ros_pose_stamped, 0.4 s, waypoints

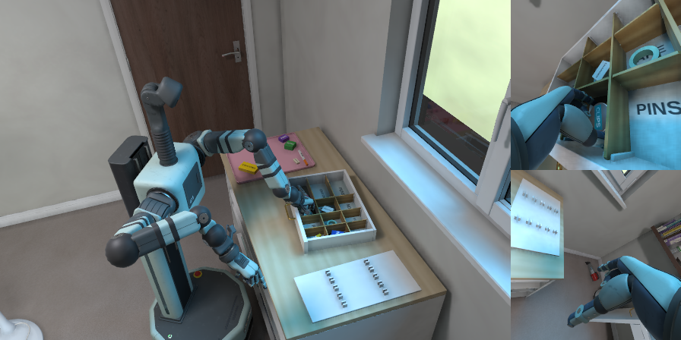R 441 -333 992, 1 0 -100, 97 -25 1, 61, tips 13 -11 103, 12 90 104, 5 37 62, -8 34 55. L 528 223 764, -1 -1 -100, -45 -89 1, 38, tips 12 -4 104, 13 -74 105, 6 -36 61, -8 -34 54. Base. Camera 742 -1071 2025, -25 76 -60, 96 25 -9
right_pose: {position: {x: 0.4405, y: -0.3326, z: 0.9917}, orientation: {x: 0.790, y: 0.613, z: 0.004, w: 0.001}}
right_gripper: {position: 0.0611}
right_thumb: {thumb_x: 0.0126, thumb_y: -0.0106, thumb_z: 0.1032}
right_index: {index_x: 0.0125, index_y: 0.0895, index_z: 0.1036}
right_middle: {middle_x: 0.0053, middle_y: 0.0367, middle_z: 0.0620}
right_ring: {ring_x: -0.0083, ring_y: 0.0336, ring_z: 0.0554}
left_pose: {position: {x: 0.5285, y: 0.2228, z: 0.7640}, orientation: {x: 0.973, y: -0.231, z: -0.003, w: 0.006}}
left_gripper: {position: 0.0384}
left_thumb: {thumb_x: 0.0125, thumb_y: -0.0043, thumb_z: 0.1044}
left_index: {index_x: 0.0128, index_y: -0.0740, index_z: 0.1055}
left_middle: {middle_x: 0.0055, middle_y: -0.0365, middle_z: 0.0609}
left_ring: {ring_x: -0.0082, ring_y: -0.0335, ring_z: 0.0540}
base: {forward: 0.0000, left: 0.0000, turn_left: 0.000}

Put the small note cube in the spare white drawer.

right_pose: {position: {x: 0.4404, y: -0.3327, z: 0.9917}, orientation: {x: 0.790, y: 0.613, z: 0.004, w: 0.001}}
right_gripper: {position: 0.0610}
right_thumb: {thumb_x: 0.0127, thumb_y: -0.0102, thumb_z: 0.1033}
right_middle: {middle_x: 0.0053, middle_y: 0.0367, middle_z: 0.0619}
right_ring: {ring_x: -0.0083, ring_y: 0.0341, ring_z: 0.0550}
left_pose: {position: {x: 0.5285, y: 0.2231, z: 0.7750}, orientation: {x: 0.973, y: -0.231, z: -0.003, w: 0.006}}
left_thumb: {thumb_x: 0.0125, thumb_y: -0.0048, thumb_z: 0.1043}
left_index: {index_x: 0.0129, index_y: -0.0746, index_z: 0.1055}
left_middle: {middle_x: 0.0055, middle_y: -0.0366, middle_z: 0.0613}
left_ring: {ring_x: -0.0082, ring_y: -0.0337, ring_z: 0.0555}
